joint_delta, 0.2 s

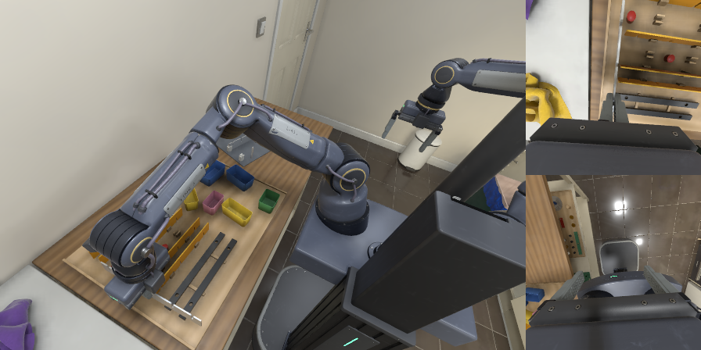R joints -43 25 12 99 -17 74 62, 303 52 284, 0 0 -100, 0 -100 0, 110. L joints 126 49 -49 70 57 75 -87, -394 483 106, 0 1 -100, 100 2 0, 2. Torso joints 573. Base. Camera -503 248 695, 68 21 -70, 43 -89 15

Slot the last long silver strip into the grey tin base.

L416433469604473474562498 B500500500
